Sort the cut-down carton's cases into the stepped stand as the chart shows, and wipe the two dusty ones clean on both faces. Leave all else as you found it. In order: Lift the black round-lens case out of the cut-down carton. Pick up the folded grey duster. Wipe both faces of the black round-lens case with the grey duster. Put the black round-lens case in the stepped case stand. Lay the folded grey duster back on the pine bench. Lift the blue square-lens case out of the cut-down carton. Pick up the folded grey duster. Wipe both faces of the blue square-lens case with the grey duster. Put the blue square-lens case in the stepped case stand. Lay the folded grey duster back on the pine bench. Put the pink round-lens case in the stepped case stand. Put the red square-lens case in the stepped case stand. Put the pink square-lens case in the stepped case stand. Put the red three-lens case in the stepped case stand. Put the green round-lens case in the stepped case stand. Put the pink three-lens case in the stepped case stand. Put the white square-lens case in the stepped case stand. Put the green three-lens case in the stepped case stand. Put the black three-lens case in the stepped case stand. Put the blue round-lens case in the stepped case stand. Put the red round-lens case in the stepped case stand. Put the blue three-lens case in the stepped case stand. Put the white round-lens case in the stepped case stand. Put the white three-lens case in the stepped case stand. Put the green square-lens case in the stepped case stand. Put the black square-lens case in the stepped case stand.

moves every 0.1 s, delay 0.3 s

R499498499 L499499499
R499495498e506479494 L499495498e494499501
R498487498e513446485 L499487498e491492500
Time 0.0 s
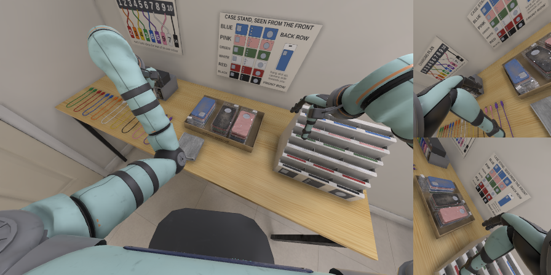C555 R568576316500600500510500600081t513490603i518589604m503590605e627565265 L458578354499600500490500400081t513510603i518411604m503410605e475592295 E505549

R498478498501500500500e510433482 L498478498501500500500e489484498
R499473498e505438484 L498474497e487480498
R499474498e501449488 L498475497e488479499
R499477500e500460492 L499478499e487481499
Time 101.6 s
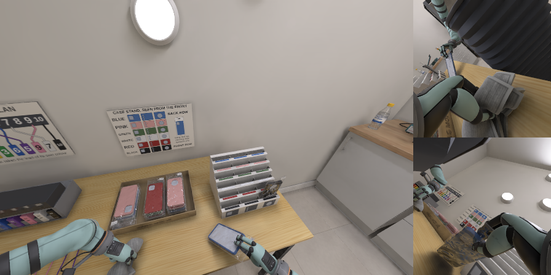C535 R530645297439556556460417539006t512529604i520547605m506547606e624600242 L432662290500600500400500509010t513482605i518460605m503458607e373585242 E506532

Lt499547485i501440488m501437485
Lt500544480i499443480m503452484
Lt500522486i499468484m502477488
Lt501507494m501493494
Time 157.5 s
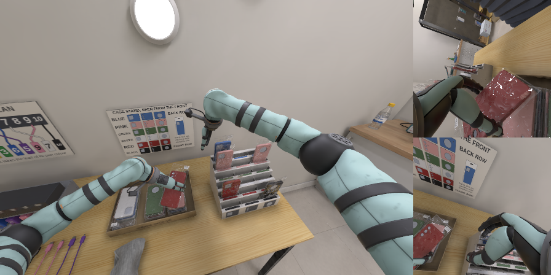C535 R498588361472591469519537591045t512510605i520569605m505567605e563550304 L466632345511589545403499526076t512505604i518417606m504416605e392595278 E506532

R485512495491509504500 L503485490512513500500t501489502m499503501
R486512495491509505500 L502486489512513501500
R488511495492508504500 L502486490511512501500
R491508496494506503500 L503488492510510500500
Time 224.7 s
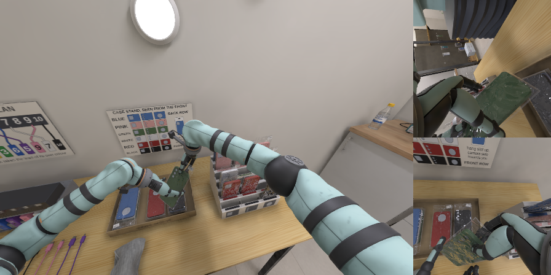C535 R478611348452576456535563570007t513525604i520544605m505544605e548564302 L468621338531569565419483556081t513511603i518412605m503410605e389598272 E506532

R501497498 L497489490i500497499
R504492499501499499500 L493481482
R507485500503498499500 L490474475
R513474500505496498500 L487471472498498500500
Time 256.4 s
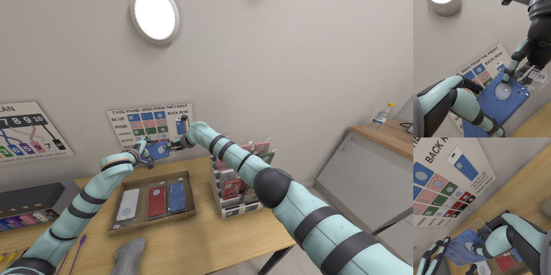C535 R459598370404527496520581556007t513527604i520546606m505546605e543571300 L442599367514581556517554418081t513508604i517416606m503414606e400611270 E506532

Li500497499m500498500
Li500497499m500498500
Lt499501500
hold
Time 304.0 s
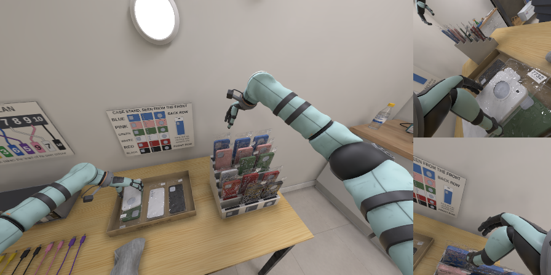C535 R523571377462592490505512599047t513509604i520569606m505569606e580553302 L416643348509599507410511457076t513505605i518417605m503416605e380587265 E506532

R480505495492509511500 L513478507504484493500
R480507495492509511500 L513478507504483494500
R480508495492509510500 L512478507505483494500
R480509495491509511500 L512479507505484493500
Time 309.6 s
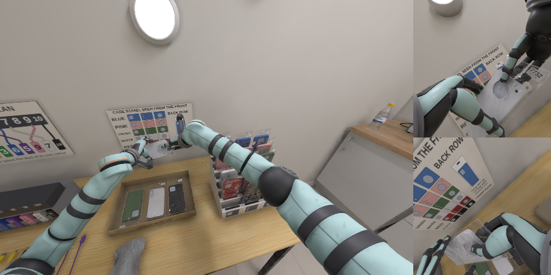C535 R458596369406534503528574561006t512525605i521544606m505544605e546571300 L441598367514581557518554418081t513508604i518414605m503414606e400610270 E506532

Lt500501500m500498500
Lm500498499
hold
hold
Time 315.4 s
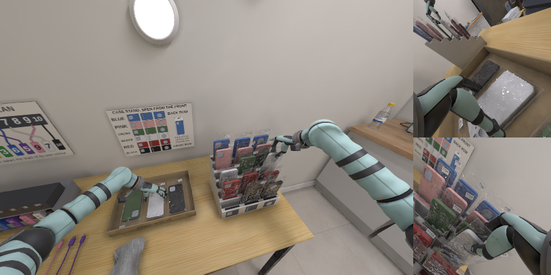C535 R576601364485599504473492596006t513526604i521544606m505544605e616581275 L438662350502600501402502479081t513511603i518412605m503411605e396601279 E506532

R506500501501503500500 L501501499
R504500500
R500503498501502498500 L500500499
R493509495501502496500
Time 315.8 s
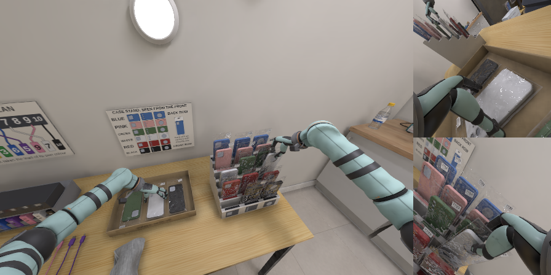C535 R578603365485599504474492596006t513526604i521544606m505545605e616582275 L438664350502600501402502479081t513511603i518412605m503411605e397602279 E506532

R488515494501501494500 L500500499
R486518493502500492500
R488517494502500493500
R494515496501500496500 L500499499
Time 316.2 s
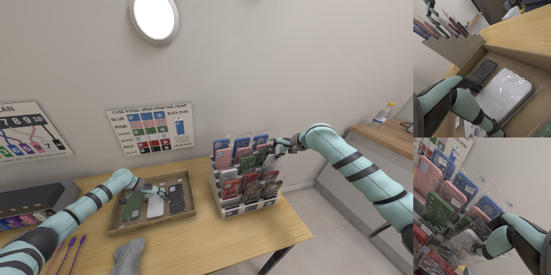C535 R576606364489599506477492597006t513526604i521544606m505545605e615584274 L438665350502600501402502479081t513511603i518412605m503411605e397602279 E506532

R497510498
hold
R500500499
hold
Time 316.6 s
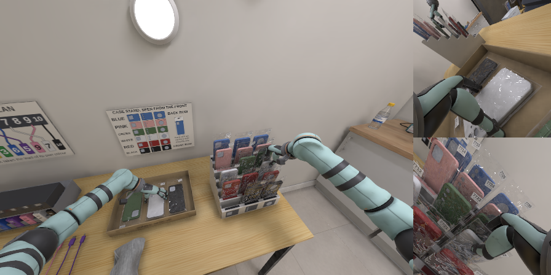C535 R572614363498600508476492597006t513526604i521544606m505544605e614587274 L438665350502600501402502479081t513511603i518412605m503411605e398602279 E506532

hold
hold
Rt502512497i498494498m500496498 Lt499496501i500503501m500503500
Rt501504499i499498499m500499499 Lt499490501i500509501m500508500
Rt500499500i500501500m500501500 Lt500487501i500512500m500512500
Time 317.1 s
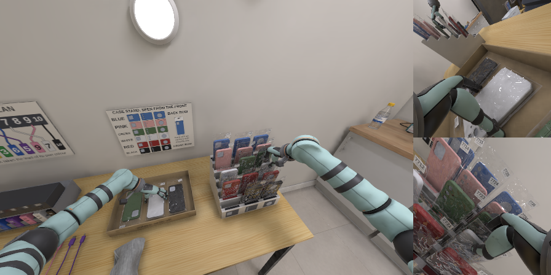C535 R572614363498600508476492597006t513525604i521544606m505544605e614588274 L438665350502600501402502479081t513511603i518412605m503411605e398602279 E506532

Rt500499500m500501500 Lt500498501i500499500m500499500
Rt500499500i500502500m500502500 Lt501494503i500499500m500497500
Rt500498500i500503500m500503500 Lt501493503i500501500m500498500
Rt500495500i500507500m500509500 Li500505501m500502500
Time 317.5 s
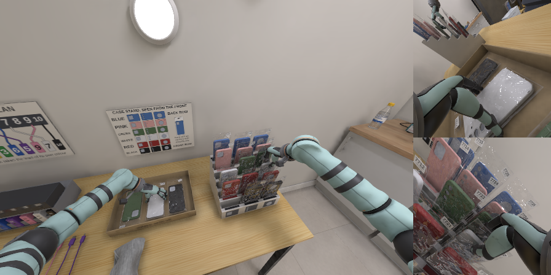C535 R572614363498600508476492597009t513523605i521546606m506545605e614588274 L438665350502600501402502479078t513507603i518417606m503417605e397602279 E506532

Rt500490500i500514500m500515500 Lt500495501m500504500
Rt500487500i500516500m500523500 Lt500494501
Rt500488499i499516499m500531499 Lt500493502m500501501
Rt500486499m499533499
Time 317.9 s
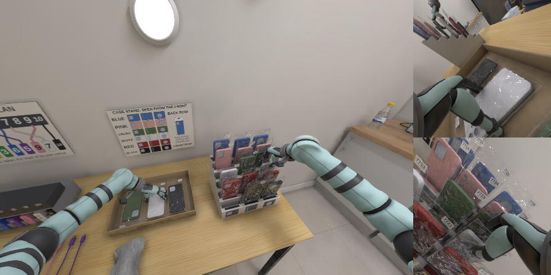C535 R572615363498600508476492597019t513518605i521553606m505547604e614588274 L438664350502600501402502479078t513507604i517416606m503416605e397602280 E506532

Rt500482500m499536499
Rt500477500m498537499
Rt500472499m498539498
Rt500469499m498539498
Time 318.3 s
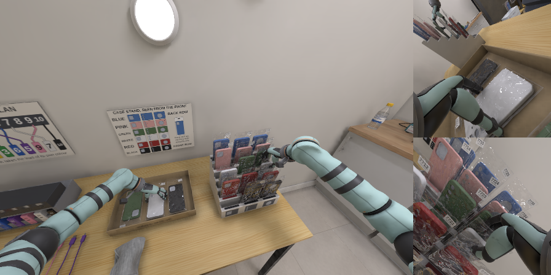C534 R572615363498600508476491597023t513524603i520568605m505551602e614588275 L438664351502600501402502479077t512507604i517417606m503416606e398602281 E506532

R499498506t500465498m498540498
Rt500462496
Rt501460494
Rt502461493
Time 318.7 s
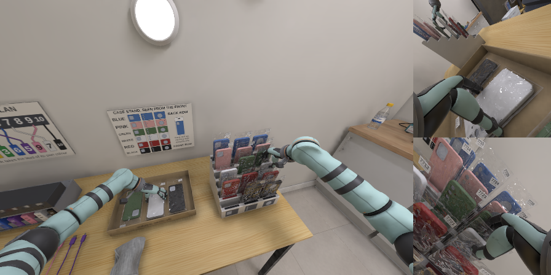C534 R572615363498600509477491597025t513523605i520569605m505552603e614588274 L438664351502600501402502479077t512507604i517417606m503416606e398602281 E506532

R499497506498500499500t502463494
R500495506t501465495 Lt501492502
R500494506t502467495m499540498
R499492506t501469495i500501501
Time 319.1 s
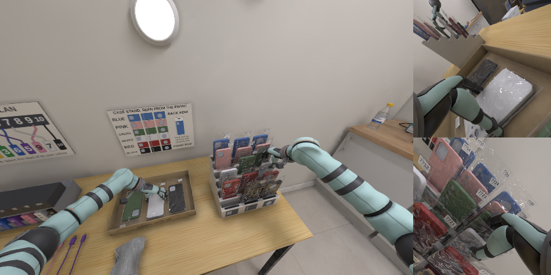C534 R572615363498599510477489597027t514520605i520568605m505551603e614589274 L438664351502600501402502479077t512507604i517417606m503416606e398602281 E506532

R499486506t503471495
R499477506t501474495m499540497
R499465505t500476496
R497460505t495481497m499538496
R494461505497500500500t499493498i500499499 L499500501
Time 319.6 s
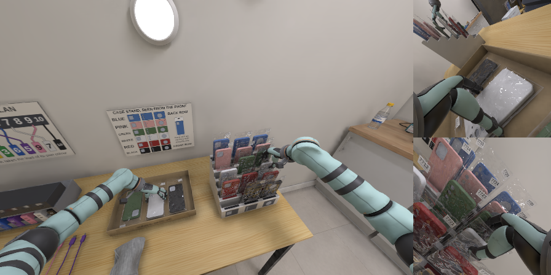C535 R572613362498600510477490597029t517519605i520569606m505552604e614587274 L437664351501600501402502479077t513507604i518417606m503416606e397602281 E506532

R491459506496500500500t499507502 L499497502
R484460503493502501500t500512503 L498493502
R477462496490504502500m502496502 L499487500
R473461490489505503500t498506501m502484504 L500477497
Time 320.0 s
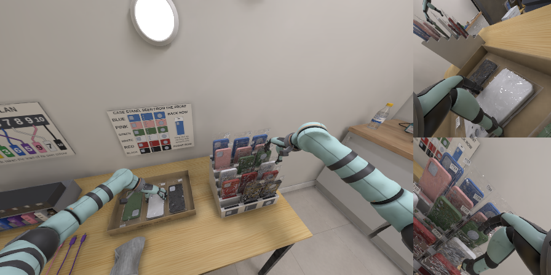C534 R571597363498600509478491597064t515498602i520568605m504581603e615577280 L438664351501600501402502479077t513506605i518417606m503416606e397602281 E506532

R471461488489506503500m501481503 L501469496501500500500
R471463489489506503500m500486502 L505468495503503500500
R470466492489506503500 L508470495506507500500
R468469494488507504500 L512476494509510500500
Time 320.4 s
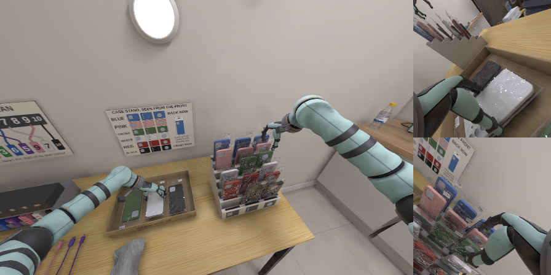C535 R561581360494600494484505599052t513509605i520568605m505580604e610563286 L438657349502600501402502479077t513506605i518417606m503416606e393598278 E506532

R464474494488508504500 L515481493511511500500
R461482494489509504500m500499500e468478516 L515483492512512500500t501492502i499503501m500502500
R459490494489510504500e467484514 L515483491513513500500t501490502i499504501
R458500495489510504500e466491513 L516484490513513500500
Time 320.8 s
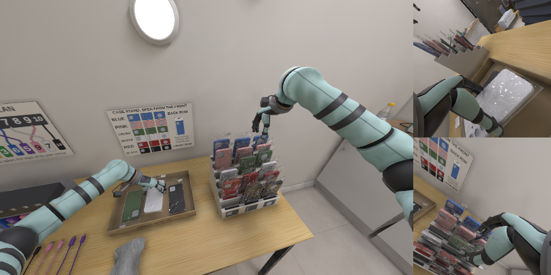C535 R547567357488597477494522597047t513510605i520568605m505569606e599548295 L442646348502599512401503490077t513506605i518417606m503416606e390595276 E506532

R458509497490511504500 L516484490512513500500
R460515499492511504500 L516483492512513500500i500506501m500503500
R463520500493510503500 L515484492512512500500
R465524500494510503500 L515484491512512500500
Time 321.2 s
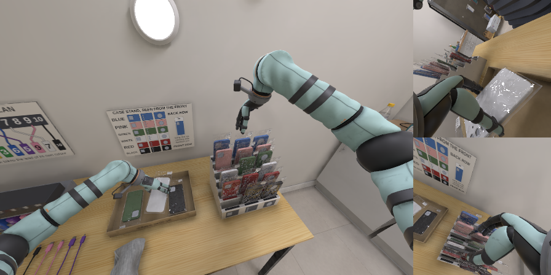C535 R528565355478590463507539592046t513510605i520568605m505569606e584544301 L449640345505595531401502510076t514505605i517416606m503416606e388596273 E506532

R466527500494509503500 L516484491513513500500
R467528500495509503500 L516484491513513500500
R468530501496509503500 L515484492512513500500t499490502i500507502
R468530501495509503500 L515484492512512500500
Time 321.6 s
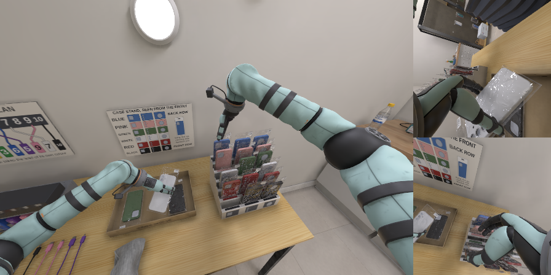C535 R511575355468585457519550585046t513510605i520568605m505569606e571547303 L456633342512588546404498529076t514505605i517416606m503416606e388596271 E506532

R469530501495509502500 L516484492512512500500
R473526501497508502500 L515485492511512500500
R478522501498506502500 L512487493510510500500
R485515500498504502500 L509491495508507500500
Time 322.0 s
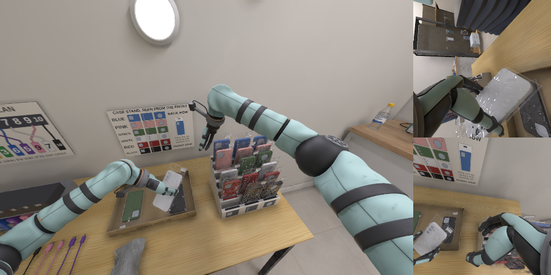C535 R496589356459579455528558576046t513510605i520568605m505569606e557553304 L462626340522578559412490546076t513505605i517417606m503416606e388597271 E506532

R491508499499503501500 L506494496505505500500
R497503499 L504496498
L502497499
hold
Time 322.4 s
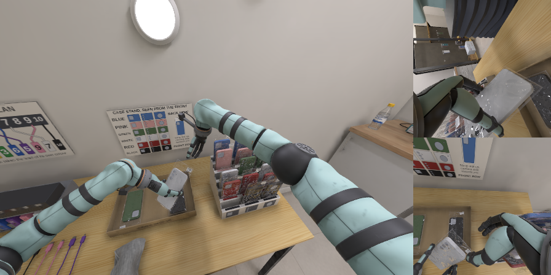C535 R486598357453576455533562571046t513510605i520568605m505569606e549556303 L467621338530569566419483556076t513505605i517417606m503416606e389598271 E506532

hold
R499502495500501500500t500503500i500497501m500497500
R496506491t500505500i500495501m500495500
R493512487501501499500i500495500m500494500
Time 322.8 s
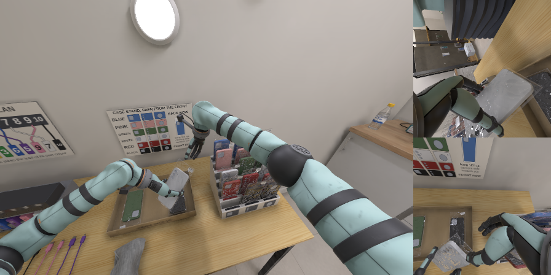C535 R486598357453576455533562571046t513510605i520568605m505569606e548556303 L468621338531569566419482557076t513505605i517417606m503416606e389598271 E506532

R489516484t500505500i500494500m500494500
R487518483500501500500t500504500i500494500m500494500
R487518484t500504500i500494500m500494500
R490514488t500504500i500494500m500494500
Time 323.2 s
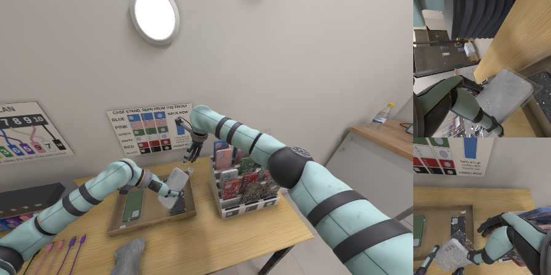C535 R483603353453577457535561571037t513514605i520563606m505563606e550560303 L468621338531569566419482557076t513505605i517417606m503416606e389598271 E506532

R494509491t500505500i500494500m500494500
R498503495t500505500i500494500m500494500
Rt500505500i500493500m500494500
Rt500505500i500493500m500494500
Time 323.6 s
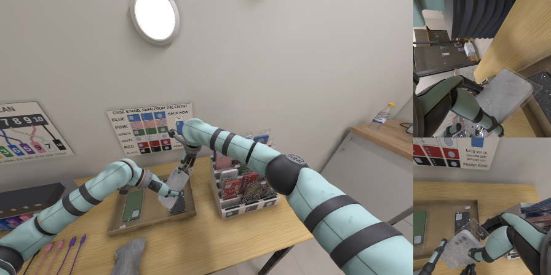C535 R477611348453577457536562570025t513519605i520556606m505556606e549564302 L468621338531569566419482557076t513505605i517417606m503416606e389598271 E506532

Rt500505500i500493500m500494500
Rt500506499i500493499m500494499
Rt500502499i500497499m500494499
Rt500506498i499496498m500498498
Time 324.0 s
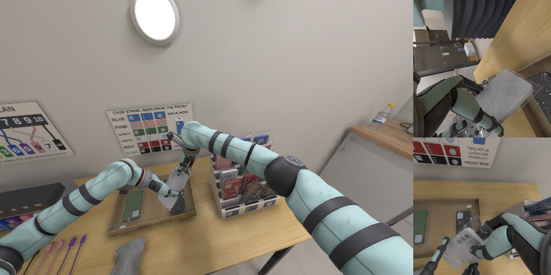C535 R477611347453577457535562570011t513524605i520548606m505549606e549564302 L468621338531569566419482557076t513505605i517417606m503416606e389598271 E506532

Rt501511497i498495498m500497498
Rt501515496i498494498m500496497
hold
Ri498493497m499494497 Lt500493501i500504501
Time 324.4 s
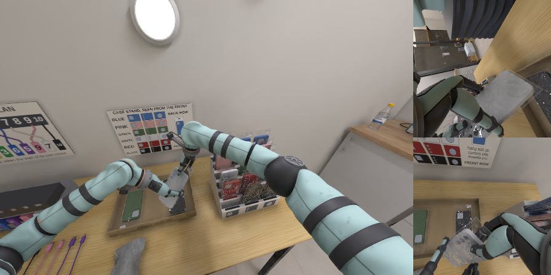C535 R477611347453577457536562570008t513525604i521545606m505546605e549564302 L468621338531569566419482557076t513505605i517417606m503416606e389598271 E506532

Ri498492497 Lt500498500i500501500m500501500
Lt500501500i500499500m500499500
Lt500501500i500499500m500498500
Lt500501500i500497499m500497500
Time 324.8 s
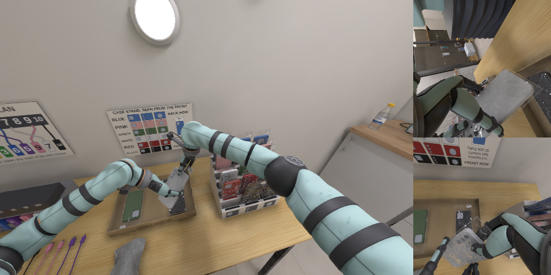C535 R477611347453577457535562570007t513527604i520546606m505546605e549564302 L468621338531569566419482557076t512506605i517417606m503416606e389598271 E506532

Lt500501500i500497499m500497500
hold
Lt500502500m500497500
Li500498500
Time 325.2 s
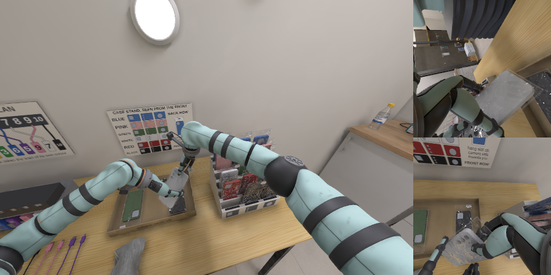C535 R477611347453577457536562570007t513527604i520545606m505546605e549564302 L468621338531569566419482557080t512508604i518415606m503414606e389598271 E506532

Lt501502499
Li500498500
hold
hold
hold
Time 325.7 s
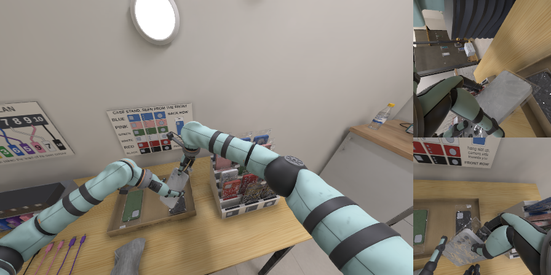C535 R477611347453577457536562570007t513527604i520545606m505546605e549564302 L468621338531569566419482557081t513510603i518413605m503411606e389598271 E506532

L501498498
L499494495e499501498
L497489490
R504493498501499499500 L493482482
R508487499503498499500 L489477477499499500500
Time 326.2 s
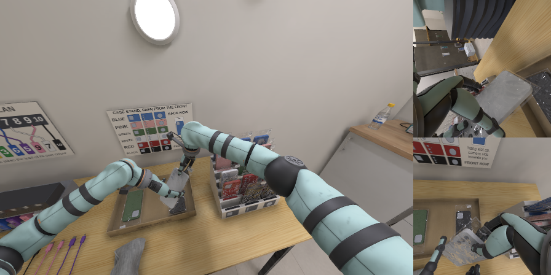C535 R477611347453577457536562570007t513527604i520545606m505546605e549564302 L468621337531569566419482557081t513511603i518411604m503411606e389598271 E506532

R514477499505495498500 L483482479496496500500
R521467500506493497500 L478491485493493500500
R526460501507492496500 L476505495490490499500
R529456501508492495500 L476516505488488499500
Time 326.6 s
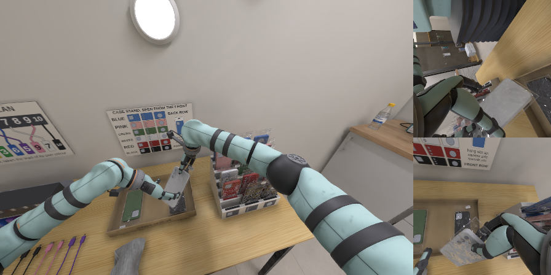C535 R479608347455579458535559573007t513527604i520545606m505546605e553561303 L463613330530570565418483555081t513511603i518411604m503411606e382591265 E506532

R530456502509491495500 L476521510487487500500
R531457502510490495500 L475522510487487500500
R533458501510489494500 L475521509488487500500
R535460501510489494500 L476520509488487500500
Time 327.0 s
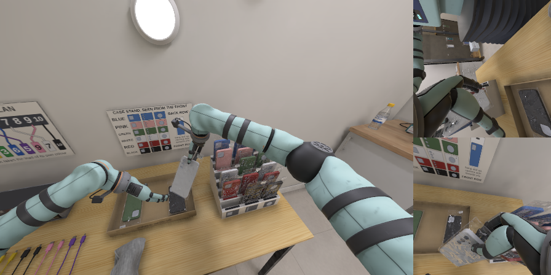C535 R491591349465586464529547584006t513527604i520545606m505546605e564551305 L452617329521579558410492543081t513511603i518411604m503411606e378588260 E506532

R537463501511489494500 L476521509488487500500
R538466501511488493500 L476521510487487500500
R538471501511488493500e526495493 L476521510488487500500
R538475502512488493500e527500492 L476521510488487500500
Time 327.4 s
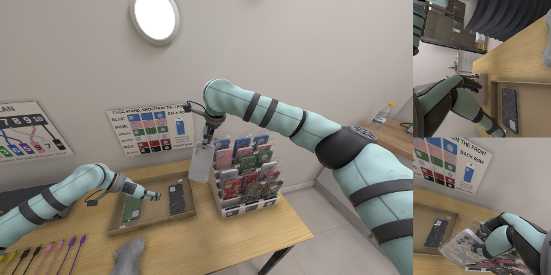C535 R505574350478594474518530594006t513527604i520545606m505546605e577542302 L440628333512589544403500526081t513511603i518411604m503411606e378588259 E506532

R538479502512488493500e528504491 L475521510488487500500
R538482501512488494500 L475521510488486500500
R538486501511489494500 L475522510488487500500
R537487501511489494500 L476520510488487500500
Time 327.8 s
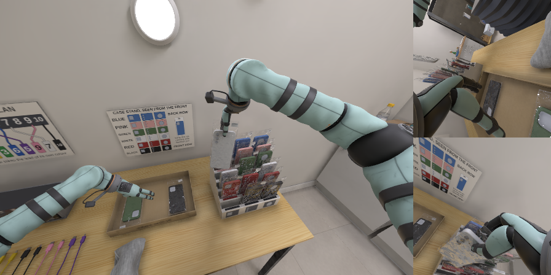C535 R522562352491599489502511599006t513527604i520545606m505546605e590542298 L429639338506596528400504506081t513511603i518411604m503411606e379590262 E506532

R534490501510489494500 L478519509489488501500
R530492500509491494500 L480517508491490501500
R522494499507494496500 L486512505493492500500
R514496499504496498500t502513496m500495498 L491506502496495501500
